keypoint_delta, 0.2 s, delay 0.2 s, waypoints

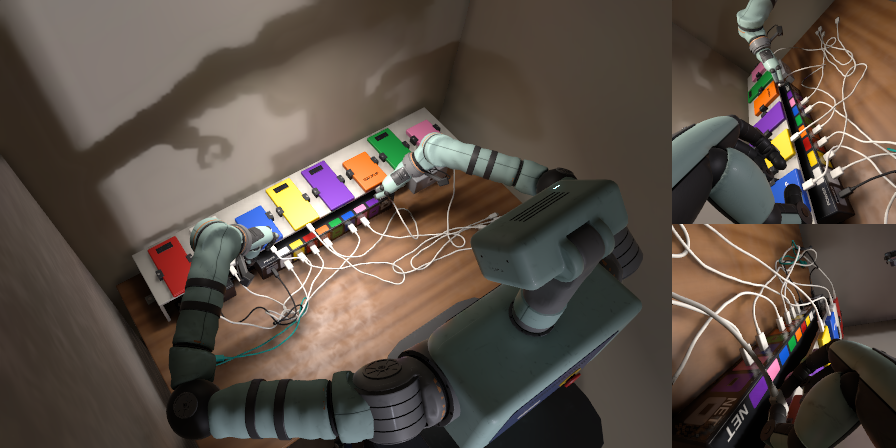R 150 1176 860, -31 90 32, -78 -4 -63, 2, tips 14 29 91, 15 49 92, 6 38 53. L -134 1031 585, -6 100 6, -66 0 -75, 9, tips 15 -24 90, 14 -55 92, 5 -36 62. Base. Camera 2074, 2 84 54, 100 -2 0

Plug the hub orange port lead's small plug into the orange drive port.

R501500500496500498503500504t501505498i501494497m500500500 L500500501497499495503500502t500500500i500500500m500500500 B500500500
